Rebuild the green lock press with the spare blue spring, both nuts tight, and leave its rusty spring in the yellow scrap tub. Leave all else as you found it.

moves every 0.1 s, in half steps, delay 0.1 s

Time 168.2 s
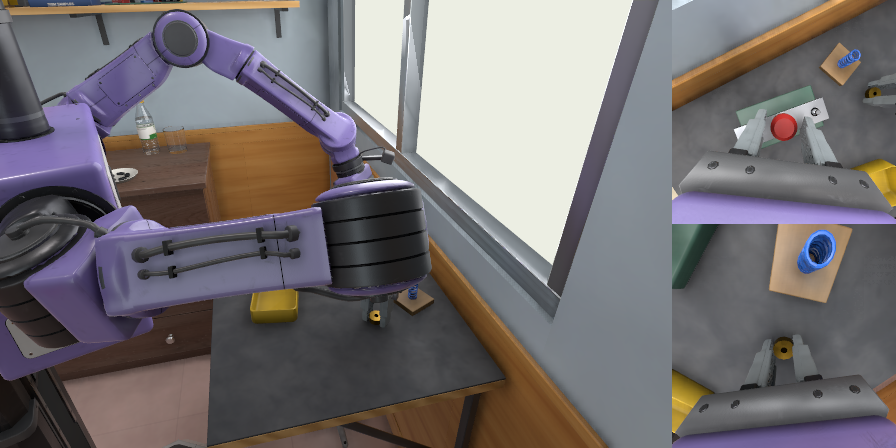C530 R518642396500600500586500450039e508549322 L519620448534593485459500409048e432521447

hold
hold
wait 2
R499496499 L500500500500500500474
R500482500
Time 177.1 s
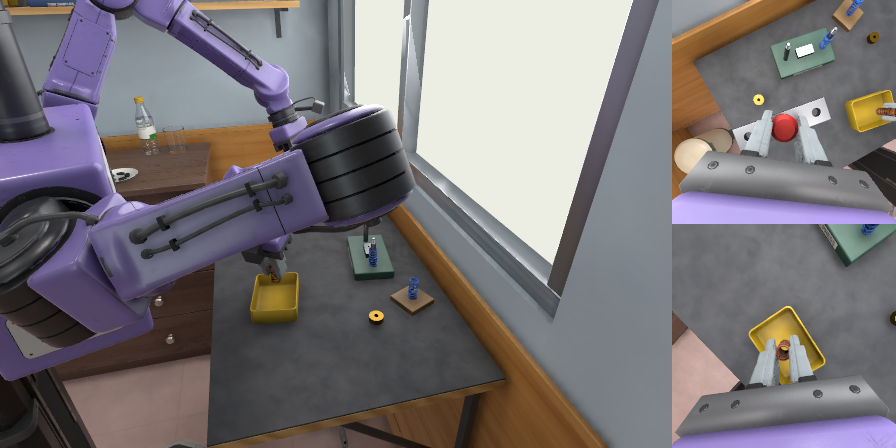C530 R468625412512594532594500466018e505537332 L482600474534593485459500409033e398500460

hold
R499500499
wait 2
R500512500
R500526500
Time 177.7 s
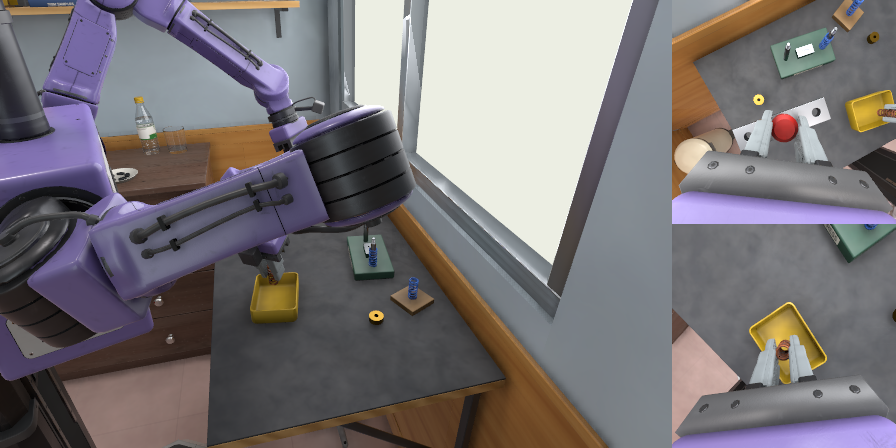C530 R468625411511594532594500466018e505537332 L482600474534593485459500409033e398500460

R500544500
R500552500
R499550499
R499540499
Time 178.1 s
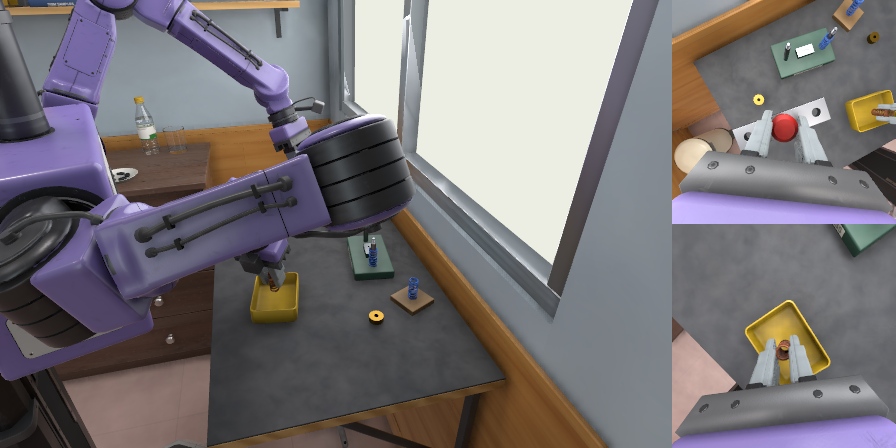C530 R468632412511594532594500466018e506541335 L482600474534593485459500409033e398500460

R499528499
R500518500
R500510500
R500506500500500500515
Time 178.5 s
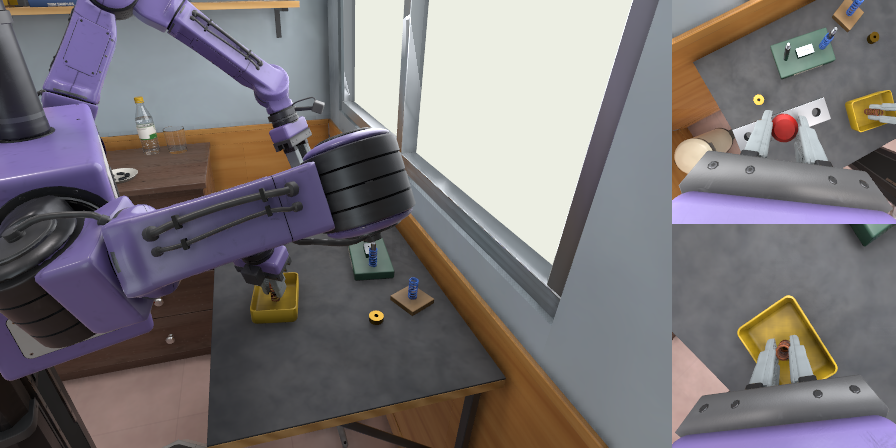C530 R468636411511594532594500466018e506543336 L482600474534593485459500409033e398500460

hold
hold
hold
hold
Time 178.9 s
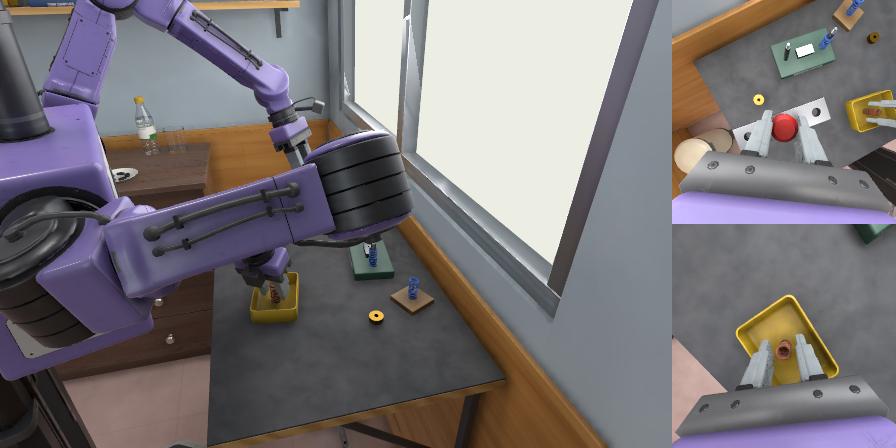C530 R468637412511594532594500466033e506544336 L482600474534593485459500409033e398500460

hold
R500490497
R500478497
R499458499
R504444499
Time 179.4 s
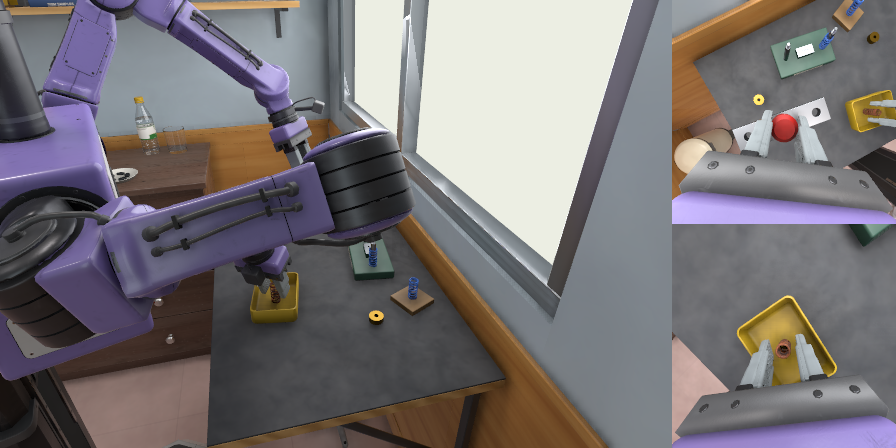C530 R468635411511594532594500466033e506543335 L482600474534593485459500409033e398500460

R530440500500506500500
R565446501500514500500
R602462501500522500500
R630476502500528500503
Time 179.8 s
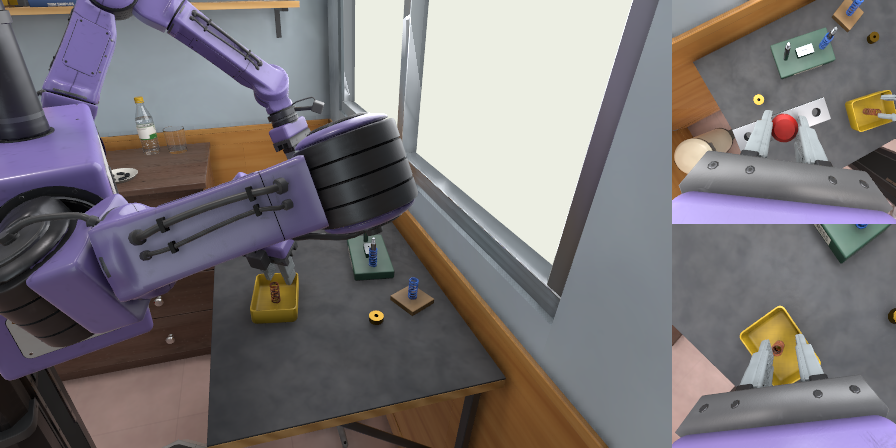C530 R473627411513594532593500462033e505539330 L482600474534593485459500409033e398500460

R650490501500532500500
R663496500500534497500
R667498499500536497500
R670498499502536496500
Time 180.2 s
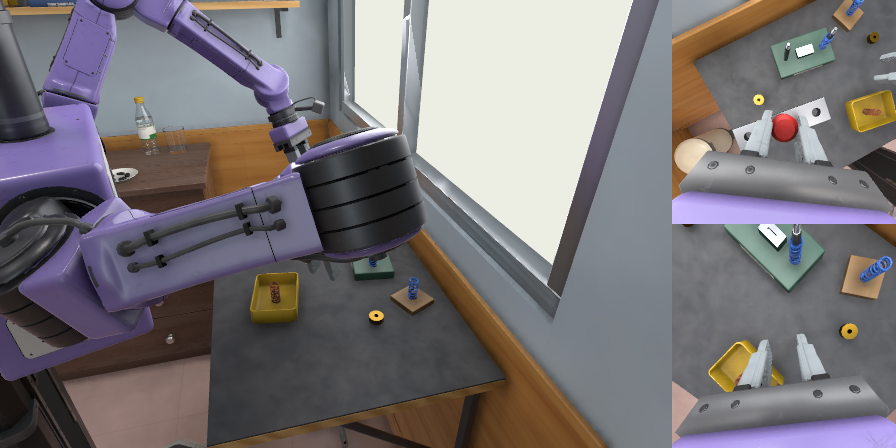C530 R500624411519594529583500445036e506539320 L482600474534593485459500409033e398500460

R670498499503536497500
R664498499503534497500
R643498499503530497500
R616498499503526497500
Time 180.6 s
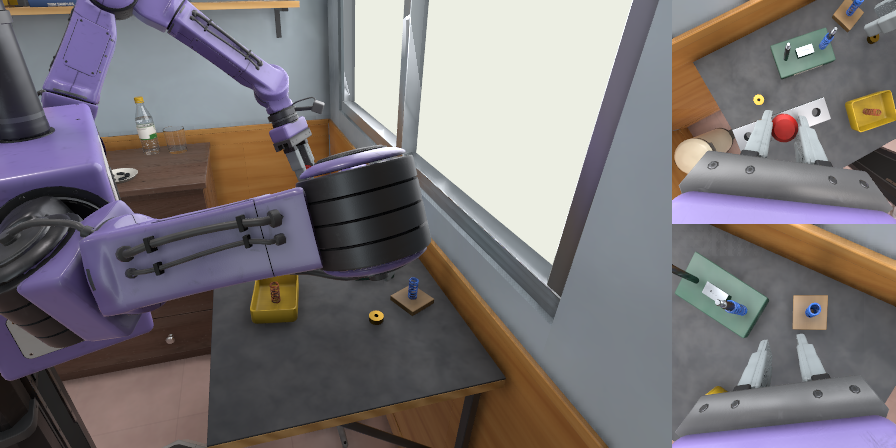C530 R524624411524593526573500432036e506541319 L482600474534593485459500409033e398500460

R578498501503518497500
R547498501
R523498501
R510500499500502497500
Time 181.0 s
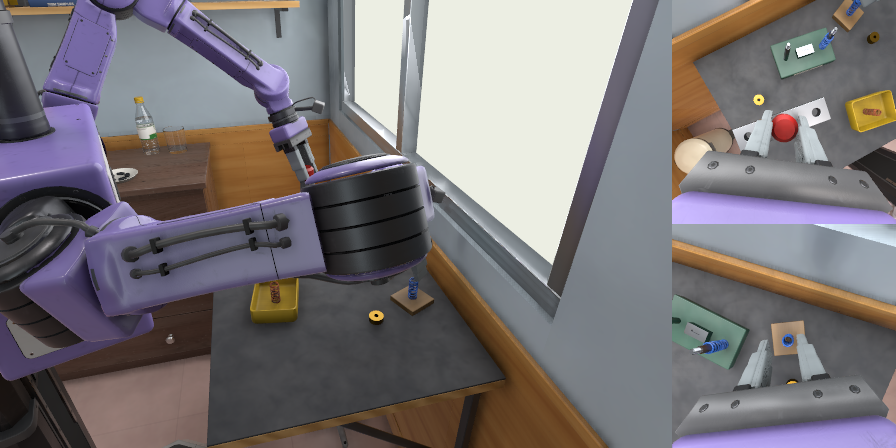C530 R537624411528593525566501425036e507543320 L482600474534593485459500409033e398500460

hold
hold
hold
R504510502
R508522501
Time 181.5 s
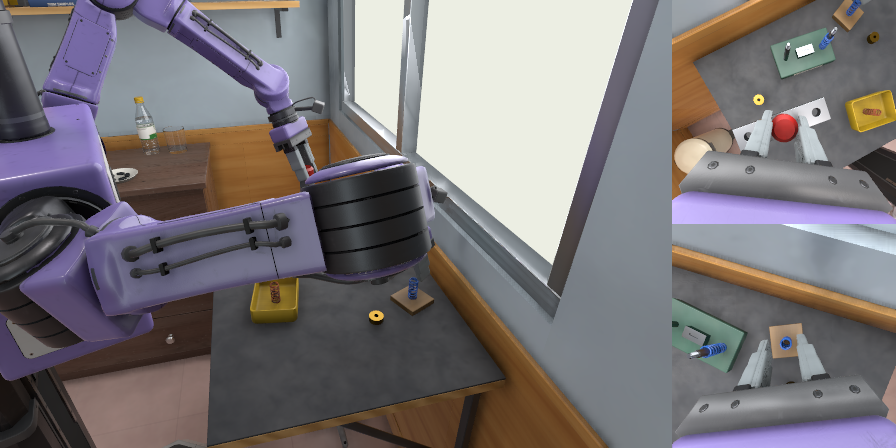C530 R538624411529593525565500424036e507544320 L482600474534593485459500409033e398500460

R508538501
R506548500
R503546500
R500540500
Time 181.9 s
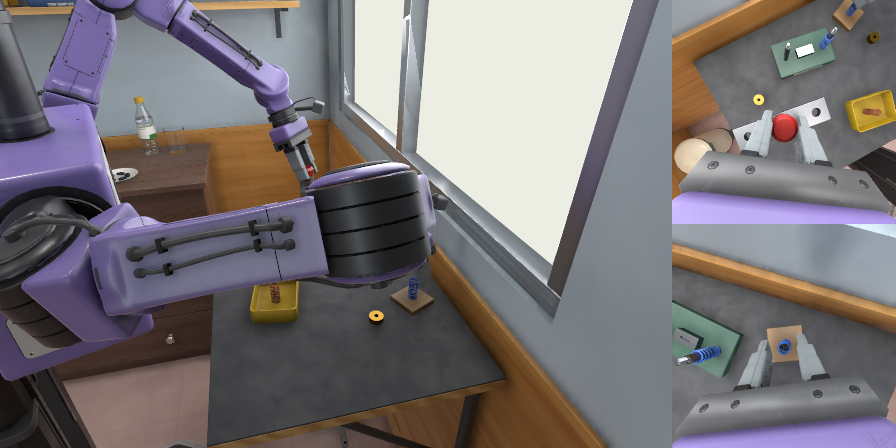C530 R539629411529593524565500424036e508546321 L482600474534593485459500409033e398500460

R500528500
R497518500
R500508500
hold
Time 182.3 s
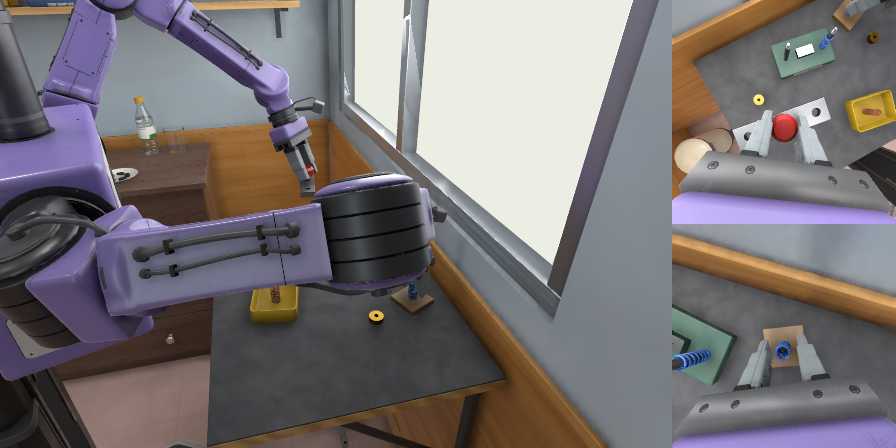C530 R539635411529593525565500424036e508548323 L482600474534593485459500409033e398500460

hold
R499500499500500500476
hold
hold
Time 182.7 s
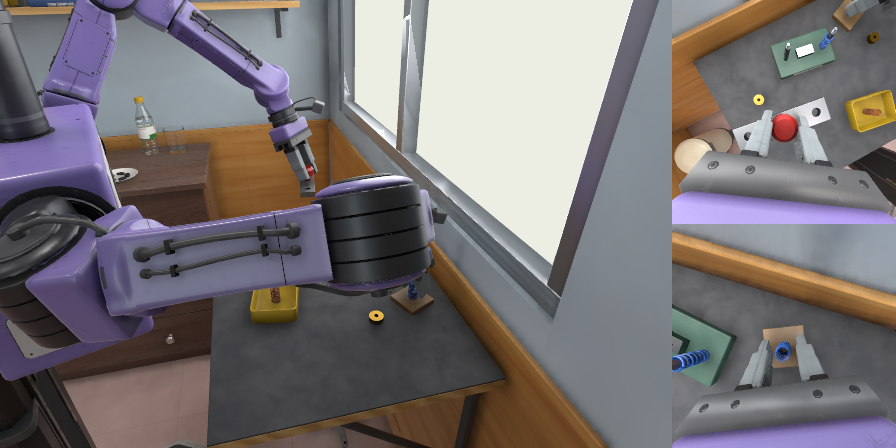C530 R539635411529593525566500424019e508549323 L482600474534593485459500409033e398500460

hold
R500500500500500500493
R500500500500500500504
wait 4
R500482500
R498464504
R489446523500496500500
R476438551499490501500
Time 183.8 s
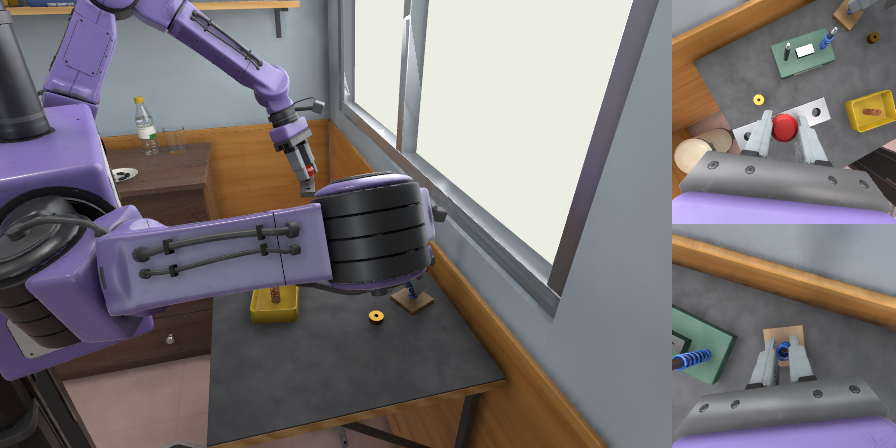C530 R539633411529593525565500424018e508548322 L482600474534593485459500409033e398500460

R461440585499484501500
R450444613499480501500
R441450635500476500500
R434452649500472500500
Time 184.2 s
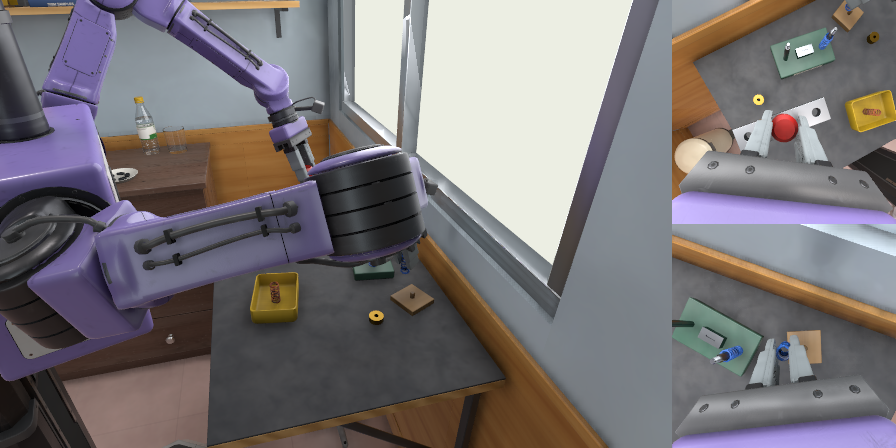C530 R535624422526593526571500429018e507544330 L482600474534593485459500409033e398500460

R431452654503470500500
R430454653503470500500
R438460635503474500500
R448468610503480500500
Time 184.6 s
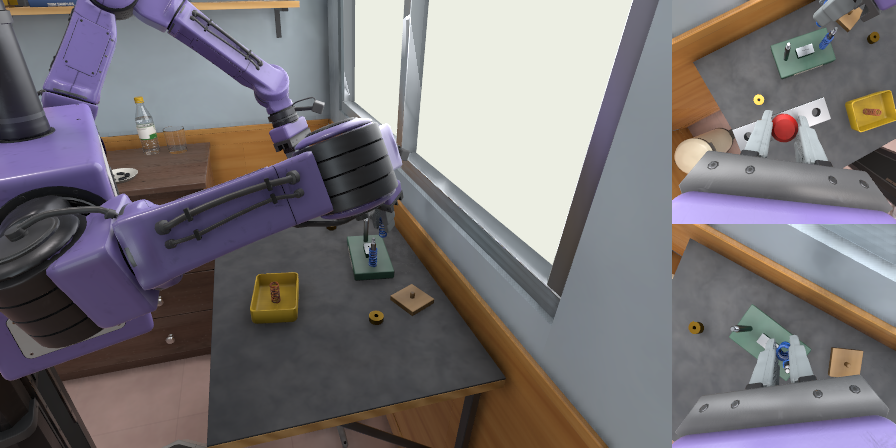C530 R524616446522593529581500441018e502544349 L482600474534593485459500409033e398500460

R466476576501486499500
R479484545
R490492522501496499500
hold
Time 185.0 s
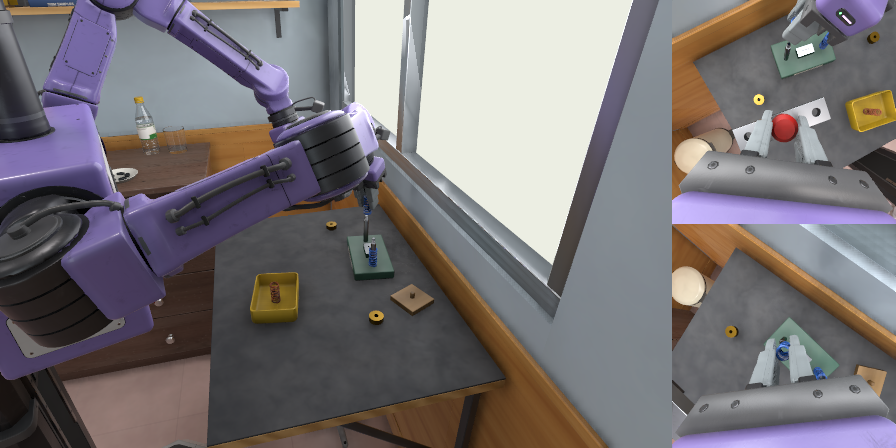C530 R518612461519593532586500449018e496546362 L482600474534593485459500409033e398500460

hold
hold
R500510500
R500522500
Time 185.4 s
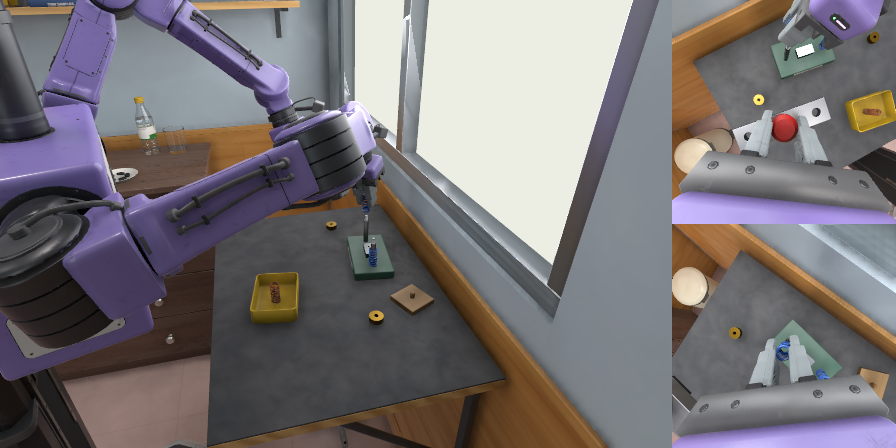C530 R517612462519593532586500449018e496546363 L482600474534593485459500409033e398500460

R500532500
R500536500
R501538499
R500542500
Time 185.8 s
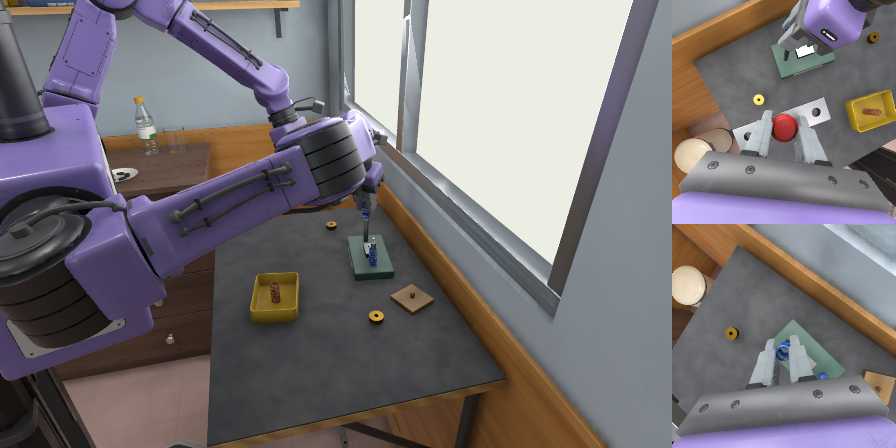C530 R517617462519593532586500449018e496548363 L482600474534593485459500409033e398500460

R500550500
R499562499
R499564499
R499560499
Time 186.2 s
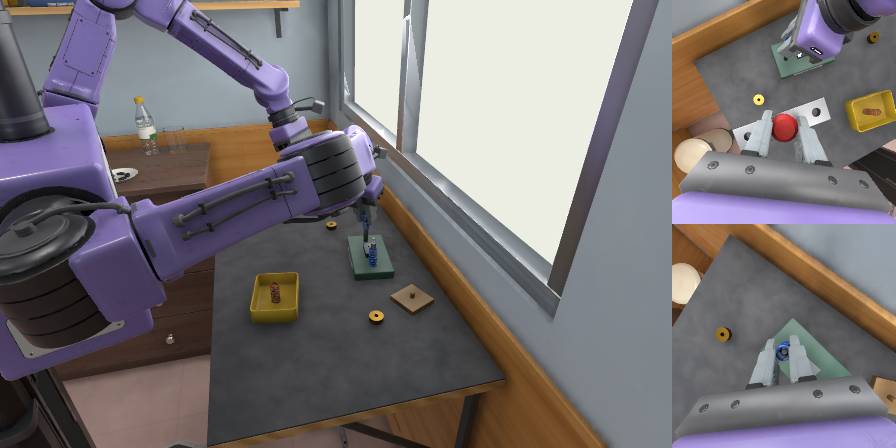C530 R517626462519593532586500449018e496554364 L482600474534593485459500409033e398500460

R500544500
R500530500
hold
hold
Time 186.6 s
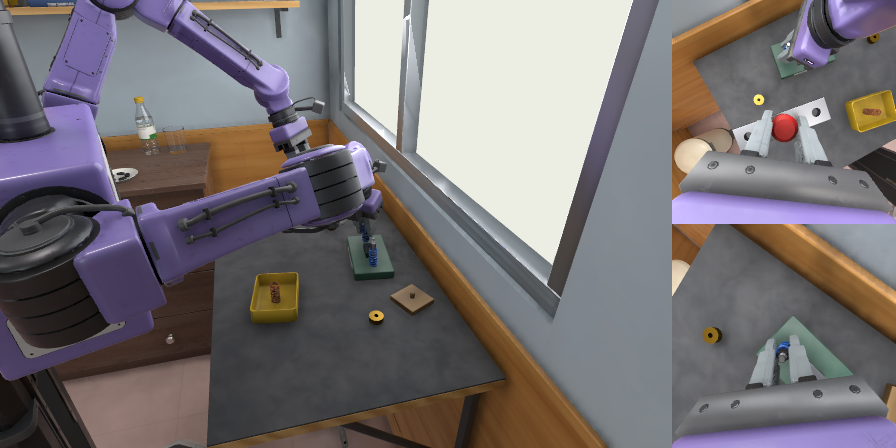C530 R517632463519593532586500449018e496557365 L482600474534593485459500409033e398500460

hold
hold
R499500499500500500520
hold
hold
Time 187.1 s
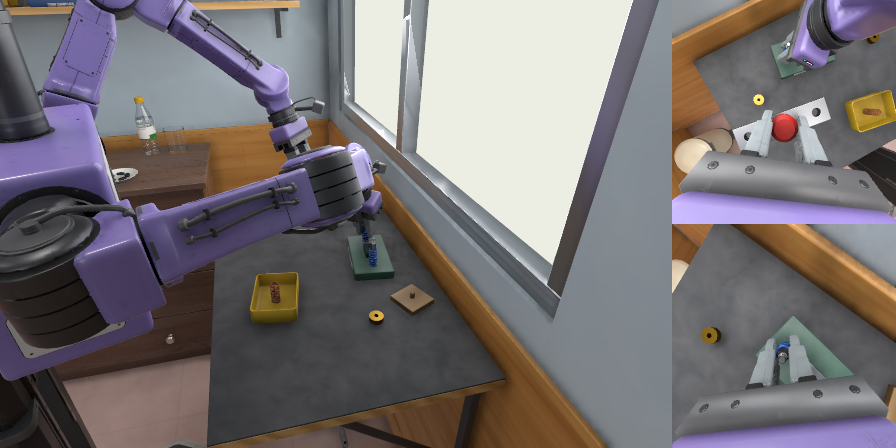C530 R517633463519593532586500449038e496557365 L482600474534593485459500409033e398500460

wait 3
R500490500
R500474500
R500448500
R500422500
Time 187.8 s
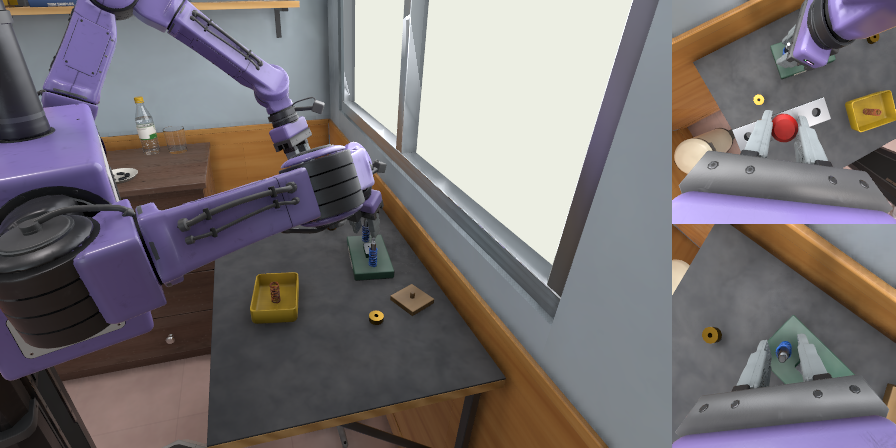C530 R517631463519593532586500449038e496556365 L482600474534593485459500409033e398500460

R501414483493482495500
R500428452484450488500
R502454421474416480500
R503480398468390475500
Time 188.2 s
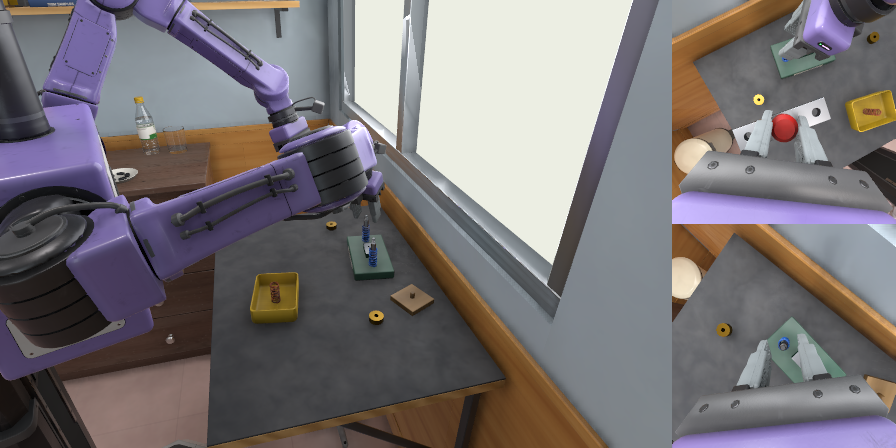C530 R517620460519593531590497457038e497549362 L482600474534593485459500409033e398500460

R503498385465376475500
R502510381463370476500
R503514380465368478497 L509502492
R503516380466366482500 L528506480
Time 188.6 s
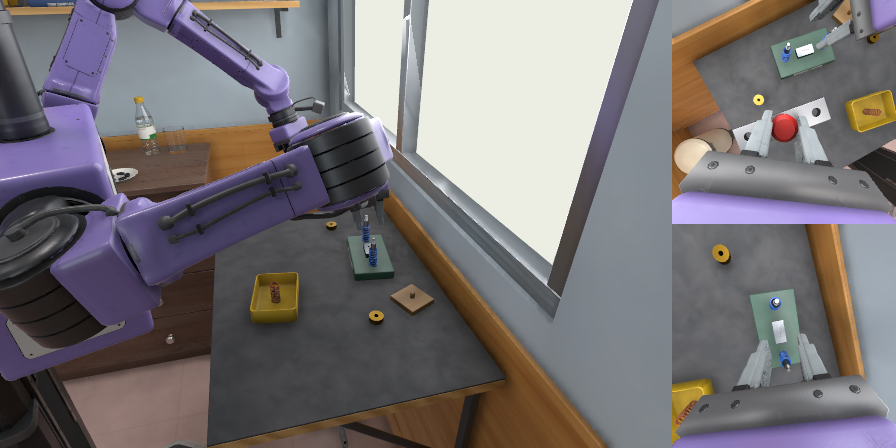C530 R518617444514596524596481520038e502543350 L482600474534593485459500409033e398500461

R503516380468366485500 L558516460
R503518377469364490500 L593526436
R503522377471364491500 L621534417
R505526378472364495500 L639540404
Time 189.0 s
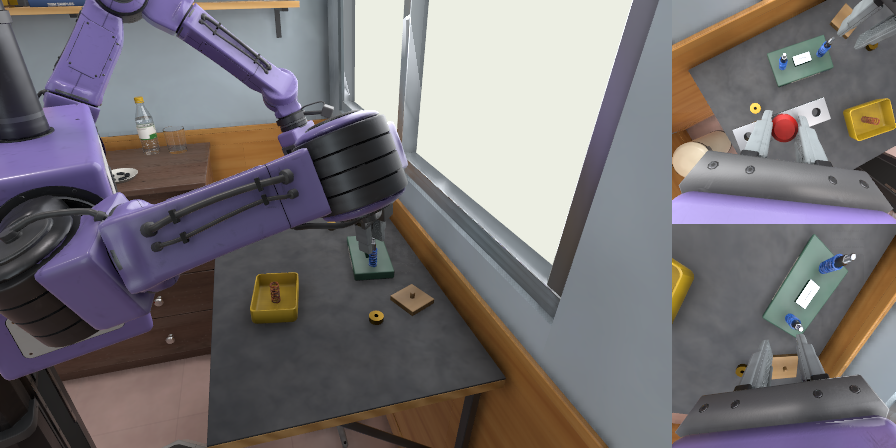C530 R518620423508599514547484587035e505539334 L492602467534593485459500409033e410504456

R503534383475366498500 L636538404
R503542388477372501500 L623534413
R500550404481388503500 L595526432e569556466
R499556423487414503500 L564516454
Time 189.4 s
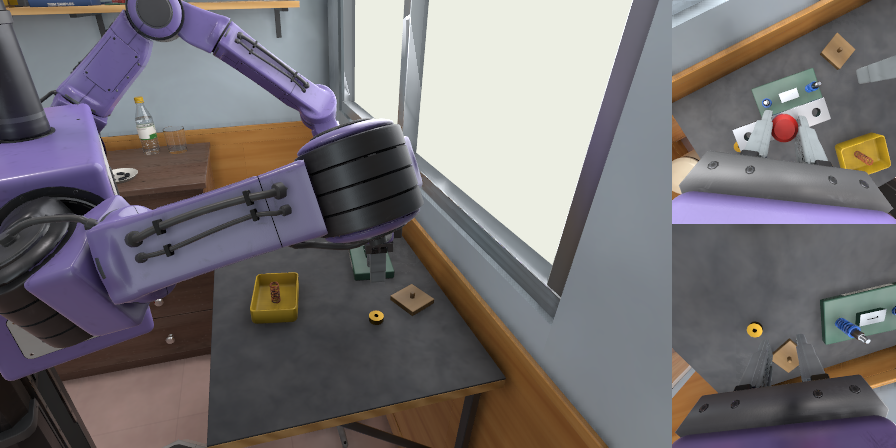C530 R518624406503600506485495599035e506539326 L511608454533593485459500409033e423511449

R499550450491444502500 L536508474
R499538474494470502500
R498524489
hold
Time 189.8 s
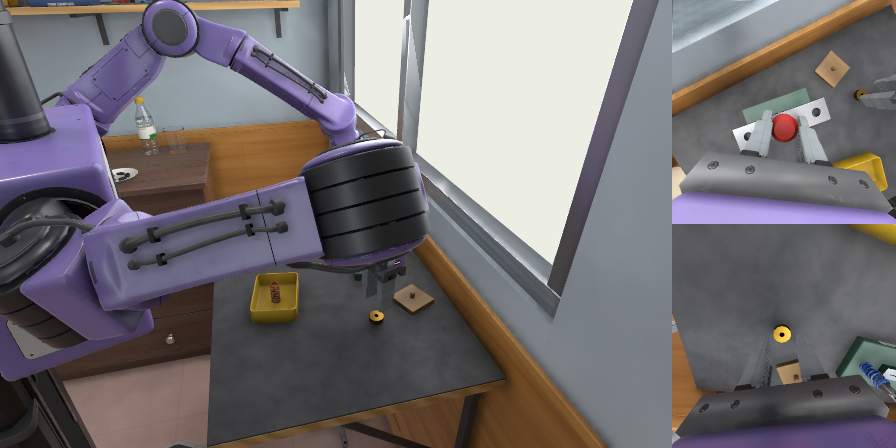C530 R518632396500600501448500585035e506541321 L519611448534593485459500409033e429517446

R499506499
hold
hold
hold
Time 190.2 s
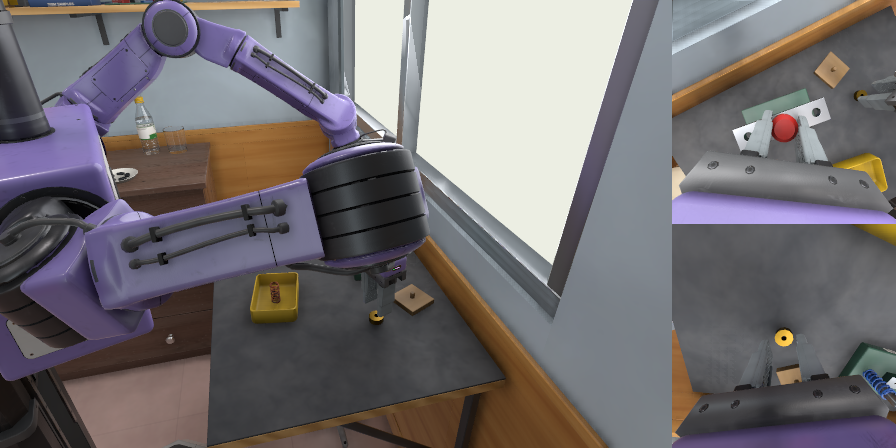C530 R518634396500600500446500584035e507542322 L519611448534593485459500409033e429517446

R500514500 L499510501
R499528499500502500500 L499522501
R499540499500504500500 L499534501
R500542500 L500538500
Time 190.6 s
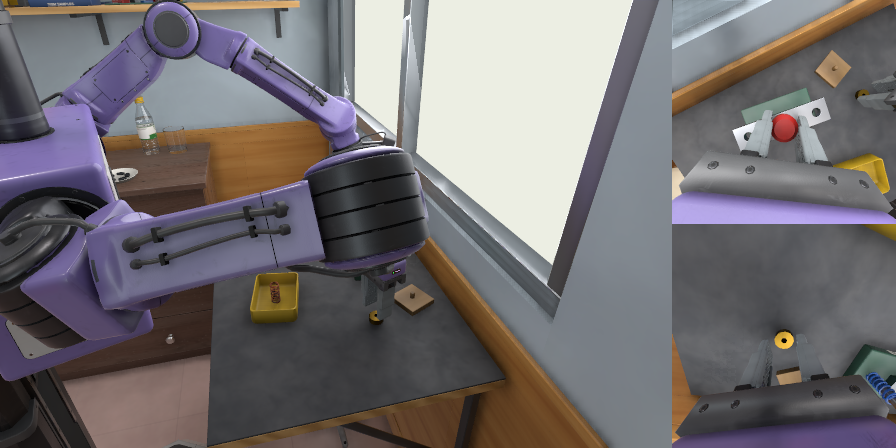C530 R518637396500600500447500585035e507543322 L519613448534593485459500409033e430518447

R500534500500504500500 L500538500
R499524499 L499536499
L499528499
L499520499
